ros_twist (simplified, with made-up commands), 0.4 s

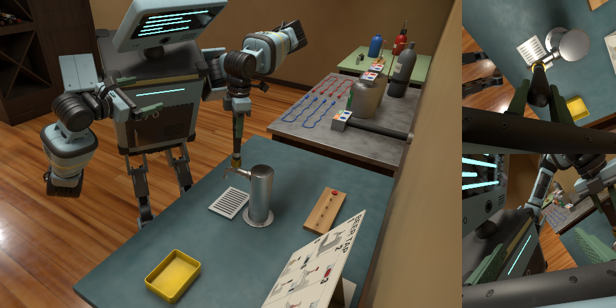R 355 -83 1201, -46 88 -7, 82 40 -40, 110. L 440 171 1074, 0 0 -100, 98 -20 0, 31. Base. Camera 1204 -208 1533, -76 36 -54, 41 91 2

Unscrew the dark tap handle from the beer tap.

right_twist: {linear: {x: 0.000, y: 0.000, z: 0.000}, angular: {x: 0.00, y: 0.00, z: 0.00}}
right_gripper: {position: 0.110}
left_twist: {linear: {x: 0.001, y: 0.001, z: 0.000}, angular: {x: -0.01, y: 0.00, z: -0.12}}
left_gripper: {position: 0.047}
cmd_vel: {linear: {x: 0.000, y: 0.000}, angular: {z: 0.000}}
